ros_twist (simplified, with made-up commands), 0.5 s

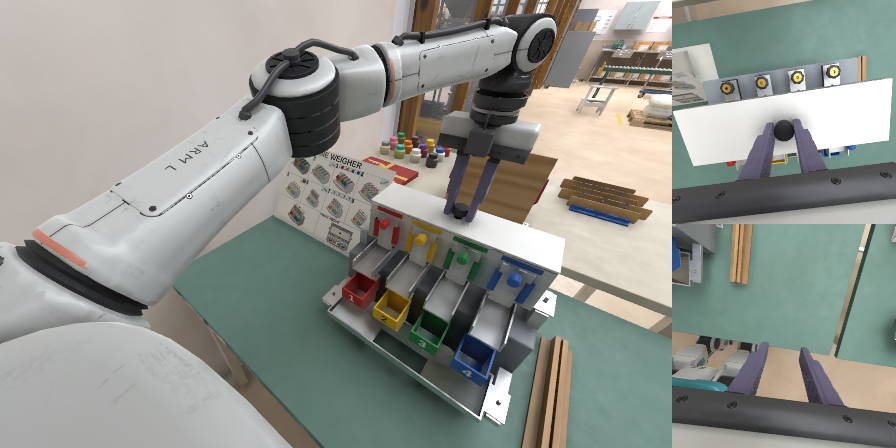R 320 -334 1093, 0 0 -100, 0 -100 0, 49. L 604 115 1101, 0 0 -100, -2 -100 0, 29. Base. Head 38 37. Camera 139 53 1376, 63 49 -60, 61 -79 0

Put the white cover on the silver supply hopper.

right_twist: {linear: {x: 0.000, y: 0.000, z: 0.000}, angular: {x: 0.00, y: 0.00, z: 0.00}}
right_gripper: {position: 0.049}
left_twist: {linear: {x: -0.001, y: -0.001, z: -0.003}, angular: {x: 0.00, y: 0.00, z: 0.00}}
left_gripper: {position: 0.040}
cmd_vel: {linear: {x: 0.000, y: 0.000}, angular: {z: 0.000}}
head: {pan: 0.00, tilt: 0.00}
